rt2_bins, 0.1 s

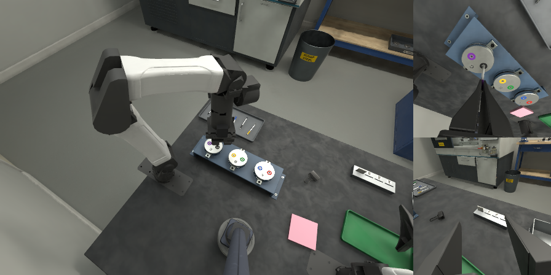R 283 -368 128, 80 53 -27, 58 -81 14, 75. L 221 180 111, -23 -13 -96, 53 -85 -1, 4. Camera -99 36 633, 48 28 -83, 51 -86 0

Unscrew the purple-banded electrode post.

0 128 128 128 128 128 128 0 128 128 128 128 128 135 255
